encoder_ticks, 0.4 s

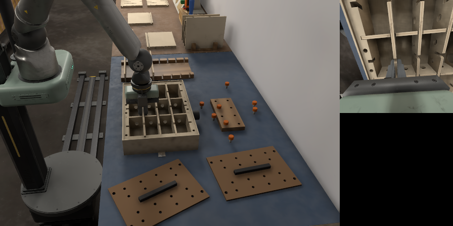R joints 48 37 19 115 -23 31 -102, 429 -248 802, 0 0 -100, 100 -2 0, 5. Torso joints 482. Base. Camera 397 -1096 1458, 12 79 -60, 99 -14 1
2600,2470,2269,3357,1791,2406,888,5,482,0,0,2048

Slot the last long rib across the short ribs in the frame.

2597,2477,2265,3357,1788,2398,891,0,482,0,0,2048
